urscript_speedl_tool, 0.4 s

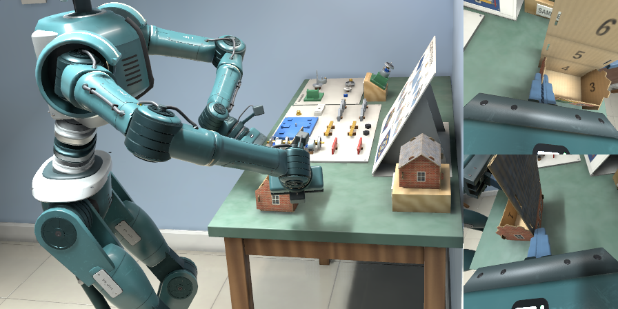R 89 617 1378, 7 61 79, 100 -1 -8, 0. L 60 619 1520, 73 64 -24, -29 -2 -96, 2. Base. Camera 1476, -3 35 94, 100 10 0

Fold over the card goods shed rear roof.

speedl(in_tool([0.002, -0.014, 0.003, 0.00, 0.00, 0.00]), a=5) # right
rq_move(255) # right
speedl(in_tool([-0.001, 0.000, 0.002, 0.00, 0.00, 0.00]), a=5) # left
rq_move(255) # left
set_base([0.000, 0.000, 0.000])
